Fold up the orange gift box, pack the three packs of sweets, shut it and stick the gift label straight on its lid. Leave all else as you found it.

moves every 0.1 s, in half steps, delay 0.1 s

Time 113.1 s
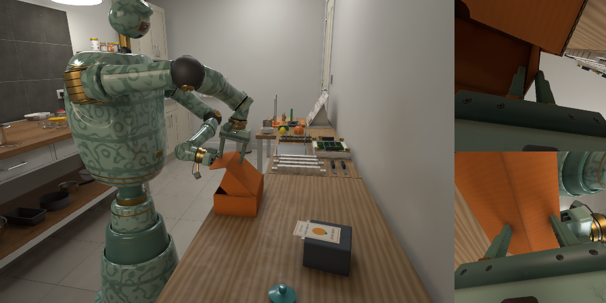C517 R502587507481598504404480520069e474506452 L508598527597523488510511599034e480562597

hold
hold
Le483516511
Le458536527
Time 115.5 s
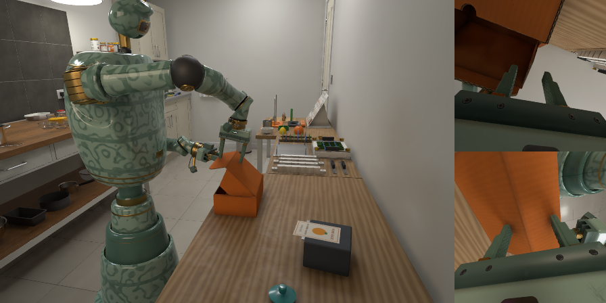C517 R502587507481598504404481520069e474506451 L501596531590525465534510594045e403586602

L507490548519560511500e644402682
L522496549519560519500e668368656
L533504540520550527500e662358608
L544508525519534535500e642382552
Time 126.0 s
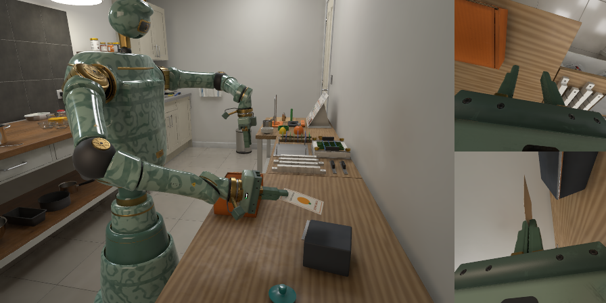C517 R540589433598516508484598506000e426550401 L522585551509600498521500598040e490519618

R440502611500494500500e497520512
R442502611500494498500e503524518
R442502611500492498500
R442502609500492500500 L497496484494500502500
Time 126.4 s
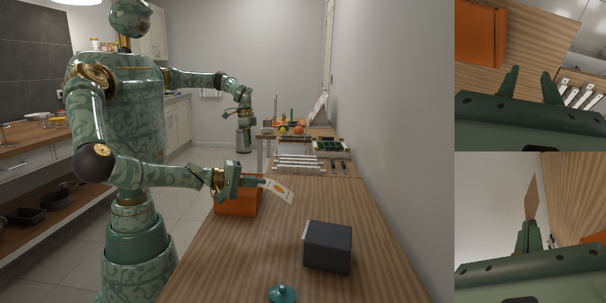C517 R527589457598516513483598505000e425554403 L522585551509600498521500598040e490519618

R443500604500492500500 L493490456484500505500
R443500604500494500500 L491486438476500506500
R445502604500494500500e509542545 L493484430472502506500
R445502602502492500500e510542549 L493482430470502504500
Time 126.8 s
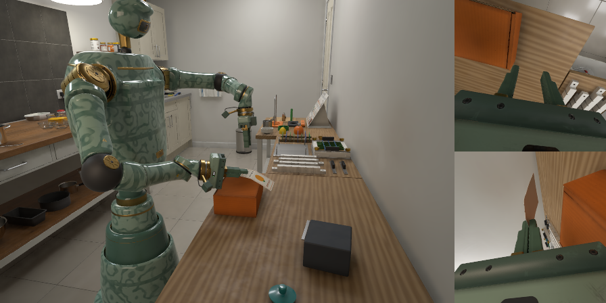C517 R514590480597516518483598504000e425563410 L521584543506599488521510597040e491520616

R443500602502492500500e504544554 L493482432472500504500
R456500579e502536548 L492486446478500504500
R479500540 L496492474
L500498494
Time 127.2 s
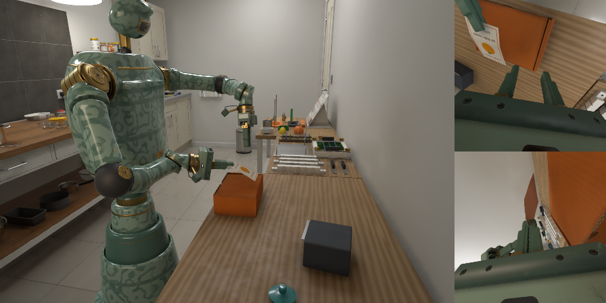C517 R503590501596516522483598504000e426571421 L519580529503595470521529593040e492523613

hold
hold
hold
hold
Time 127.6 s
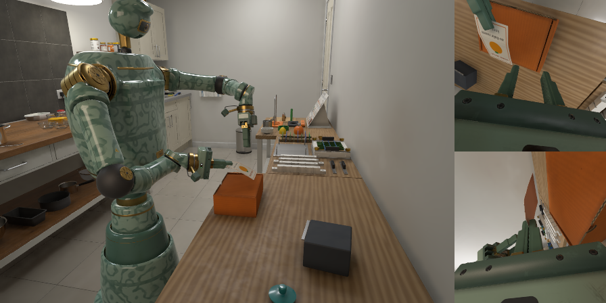C517 R503590502596516523483598504000e426572422 L519580528503595468521530593040e492523613

L498498502
hold
hold
hold
R494518500500496500500
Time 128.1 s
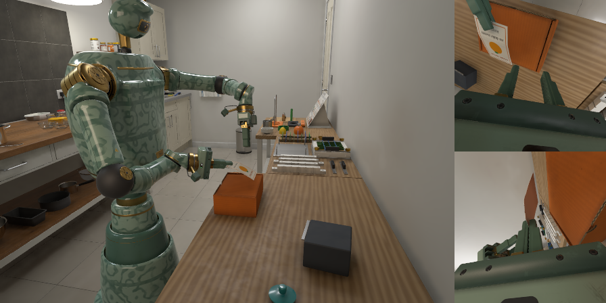C517 R503590502596516523483598504000e426572422 L519580528503595468521530593040e492523613

R490534501500494500500 L500502494
R490540501 L501520464510500499500
R490538501500496502500 L503538432522500496500
R492534499500498506500 L504544412528500494500
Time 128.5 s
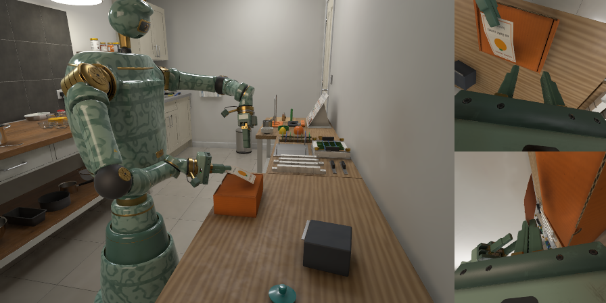C517 R502596502595516525483598503000e425573422 L519582526503596471521528594040e494524609

R492528499501500508500 L504544412528498494500
R492524503501500508500 L502544422524498494500
R492524503500500506500 L501544434520498495500
R496516502500500504500 L500544450516500495500
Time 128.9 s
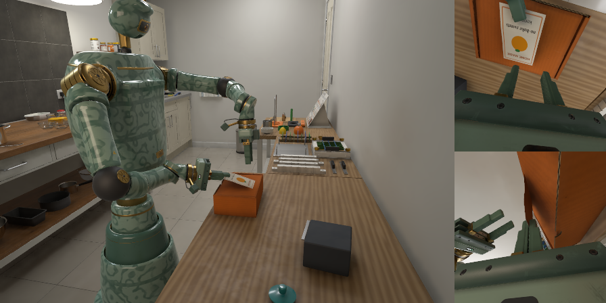C517 R500603502594520526478597504000e423574423 L521591508506599490520508598040e499525582

R498504500 L500544468510500495500
L501542486
L500542498
L498536500
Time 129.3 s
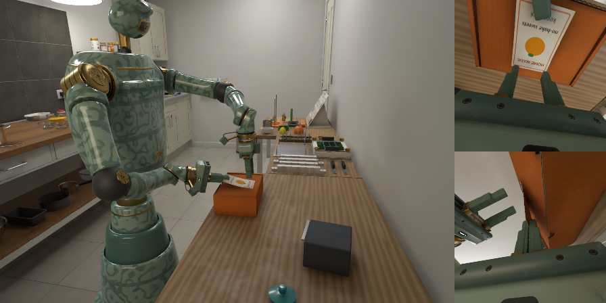C517 R500605502594522526476597504000e423574423 L521601500509600498520500598040e496529568

L498530500500500500500
L500522500
L500516500
L498508500
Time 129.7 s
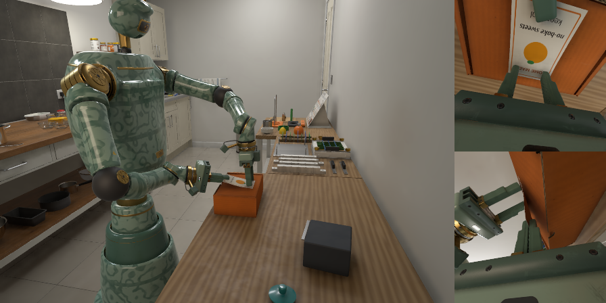C517 R500605502594522526476597504000e423574423 L521608500509600499520500598040e495533567

hold
hold
R498500502502500500516
hold
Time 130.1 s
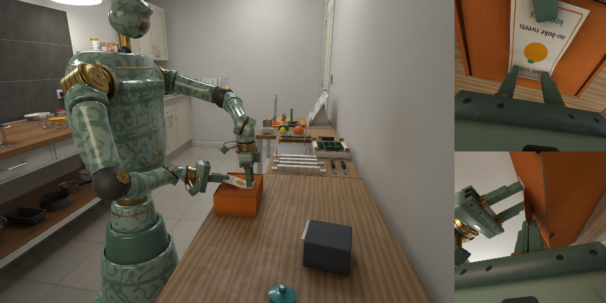C517 R500605502594522526476597504000e423574423 L521608500509600499520499598040e495534567

hold
hold
R498496502
R494492502e506496496
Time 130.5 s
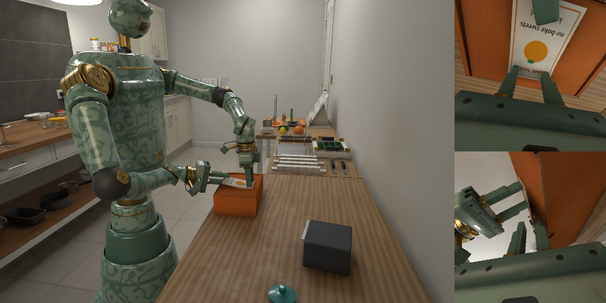C517 R499605502594522526476597505016e423574423 L521608500509600499520499598040e495534567

R484490501
R474490504
R463490509500502500500
R455492511500504500500
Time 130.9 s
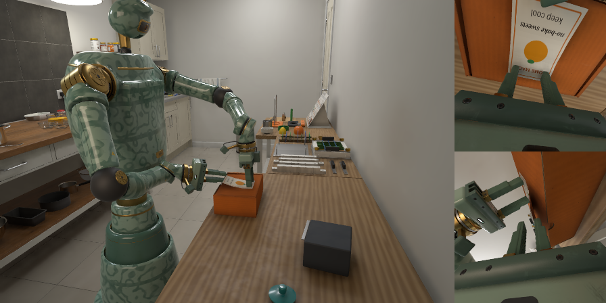C517 R495603503594522526476597505016e422574422 L521608500509600499520499598040e495534567

R459506509500504500500
R471526508
R484544505
R496556502e499508514
